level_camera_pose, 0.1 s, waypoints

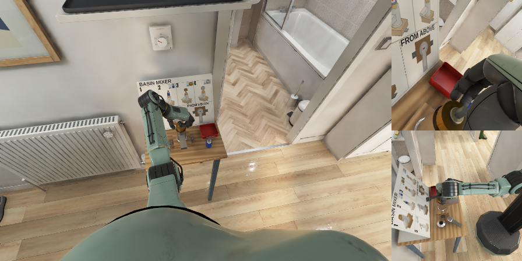R -81 763 616, -1 100 1, 96 0 29, 53, tips 20 20 149, 30 92 150, 8 92 150, -13 48 80. Camera 1758, 0 80 61, 100 0 0
R480691404499600501596500529053t500500500i500500500m500500500r500500500

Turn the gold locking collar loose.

R480691404500600500600500504043t500505500i500495500m500495500r500500499
